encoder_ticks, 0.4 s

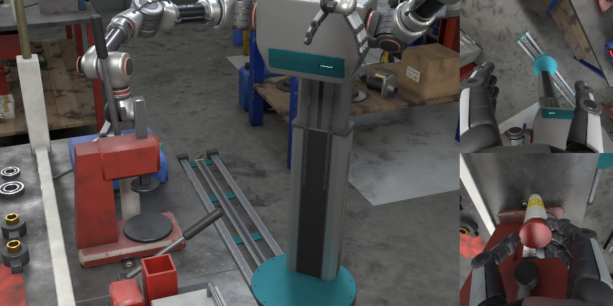R joints 101 32 -118 48 -64 76 59, 724 -314 251, 5 7 -100, -68 73 2, 50, tips 0 -35 144, 23 23 145, 0 32 147, -23 23 146. L joints 142 37 -115 95 -50 97 -39, 450 185 542, 0 0 -100, 0 -100 0, 126, tips 0 76 145, 23 -74 147, 0 -74 147, -23 -74 147. Torso joints 859. Base. Camera 2053 643 1074, -80 -38 -46, -43 90 0
3197,2411,703,2599,1314,2914,2715,50,0,-35,144,23,23,145,0,32,147,-23,23,146,3662,2472,741,3124,1479,3152,1601,126,0,76,145,23,-74,147,0,-74,147,-23,-74,147,859,0,0,2048

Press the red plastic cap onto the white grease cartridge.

3208,2411,705,2599,1315,2926,2716,35,0,-4,133,23,9,141,0,10,141,-23,9,142,3661,2472,741,3125,1479,3151,1602,126,0,76,145,23,-74,147,0,-74,147,-23,-74,147,859,0,0,2048
